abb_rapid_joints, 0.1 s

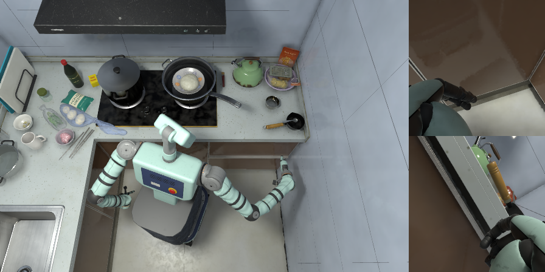R joints -9 49 32 81 127 -54 -68, 423 -596 721, 50 -2 -87, 81 37 46, 29, tips 13 11 91, 13 68 91, 5 37 62. L joints -52 26 -30 92 98 45 28, -61 329 484, 62 -10 -78, 41 -80 43, 81, tips 13 10 103, 18 -89 104, 3 -89 105. Torso joints 140. Base. Camera -303 -323 2390, 40 14 -91, 34 -94 0
T_ROB_R: MoveAbsJ [-8.6,49.3,31.9,81.4,127.0,-54.2,-67.9], vmax, fine, tool0;
T_ROB_R: g_MoveTo 29.1;
T_ROB_R: Set_thumb [12.9,10.6,90.8];
T_ROB_R: Set_index [12.9,68.0,91.5];
T_ROB_R: Set_middle [5.2,36.6,62.0];
T_ROB_L: MoveAbsJ [-52.4,25.8,-29.5,92.1,97.6,44.9,27.8], vmax, fine, tool0;
T_ROB_L: g_MoveTo 80.6;
T_ROB_L: Set_thumb [12.7,10.3,103.3];
T_ROB_L: Set_index [17.8,-89.0,104.3];
T_ROB_L: Set_middle [3.4,-89.5,105.3];
Set_torso [140.1];
Set_base [0.0,0.0,0.0];

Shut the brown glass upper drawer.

Stop;
